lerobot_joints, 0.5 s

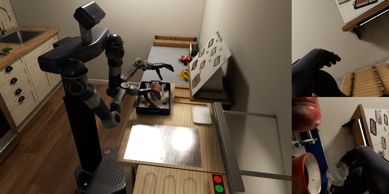R joints -31 32 -69 80 -49 -83 48, 384 199 106, 76 -17 -63, 56 67 49, 41, tips 15 16 124, 21 71 125, 4 72 125, -13 69 122, -28 68 109. L joints 77 -3 -7 115 64 -62 -48, 384 472 176, 68 8 -73, -67 -34 -66, 96, tips 15 9 124, 21 -103 125, 4 -104 125, -12 -104 122, -27 -102 104. Torso joints 659. Base. Camera 712 -931 961, -28 77 -57, 94 34 1
{"right_j1.pos": -30.8, "right_j2.pos": 31.7, "right_j3.pos": -69.3, "right_j4.pos": 80.3, "right_j5.pos": -48.5, "right_j6.pos": -83.0, "right_j7.pos": 48.3, "right_grip.pos": 42, "right_thumb_x.pos": 14.9, "right_thumb_y.pos": 15.6, "right_thumb_z.pos": 124.2, "right_index_x.pos": 20.6, "right_index_y.pos": 70.7, "right_index_z.pos": 125.1, "right_middle_x.pos": 3.9, "right_middle_y.pos": 72.0, "right_middle_z.pos": 125.2, "right_ring_x.pos": -12.7, "right_ring_y.pos": 68.7, "right_ring_z.pos": 121.6, "right_little_x.pos": -27.6, "right_little_y.pos": 68.4, "right_little_z.pos": 109.3, "left_j1.pos": 76.7, "left_j2.pos": -3.2, "left_j3.pos": -6.9, "left_j4.pos": 114.9, "left_j5.pos": 63.8, "left_j6.pos": -62.4, "left_j7.pos": -48.0, "left_grip.pos": 100, "left_thumb_x.pos": 14.8, "left_thumb_y.pos": 9.3, "left_thumb_z.pos": 123.8, "left_index_x.pos": 21.2, "left_index_y.pos": -103.0, "left_index_z.pos": 125.0, "left_middle_x.pos": 3.9, "left_middle_y.pos": -103.5, "left_middle_z.pos": 125.4, "left_ring_x.pos": -12.5, "left_ring_y.pos": -103.5, "left_ring_z.pos": 121.8, "left_little_x.pos": -27.5, "left_little_y.pos": -101.6, "left_little_z.pos": 103.8, "t1.pos": 658.9, "forward.pos": 0.0, "left.pos": 0.0, "turn_left.pos": 0.0}

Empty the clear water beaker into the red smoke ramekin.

{"right_j1.pos": -23.2, "right_j2.pos": 27.4, "right_j3.pos": -63.8, "right_j4.pos": 90.7, "right_j5.pos": -39.0, "right_j6.pos": -75.0, "right_j7.pos": 52.1, "right_grip.pos": 27, "right_thumb_x.pos": 14.4, "right_thumb_y.pos": 27.3, "right_thumb_z.pos": 122.5, "right_index_x.pos": 20.5, "right_index_y.pos": 66.3, "right_index_z.pos": 124.3, "right_middle_x.pos": 4.1, "right_middle_y.pos": 68.2, "right_middle_z.pos": 124.3, "right_ring_x.pos": -12.5, "right_ring_y.pos": 66.2, "right_ring_z.pos": 121.0, "right_little_x.pos": -27.5, "right_little_y.pos": 68.2, "right_little_z.pos": 109.3, "left_j1.pos": 76.7, "left_j2.pos": -3.2, "left_j3.pos": -6.9, "left_j4.pos": 114.9, "left_j5.pos": 63.8, "left_j6.pos": -62.4, "left_j7.pos": -48.0, "left_grip.pos": 100, "left_thumb_x.pos": 14.9, "left_thumb_y.pos": 8.5, "left_thumb_z.pos": 123.9, "left_index_x.pos": 21.1, "left_index_y.pos": -102.2, "left_index_z.pos": 125.5, "left_middle_x.pos": 3.9, "left_middle_y.pos": -103.8, "left_middle_z.pos": 124.7, "left_ring_x.pos": -12.4, "left_ring_y.pos": -103.5, "left_ring_z.pos": 121.9, "left_little_x.pos": -27.9, "left_little_y.pos": -102.7, "left_little_z.pos": 103.2, "t1.pos": 658.9, "forward.pos": 0.0, "left.pos": 0.2, "turn_left.pos": 0.0}
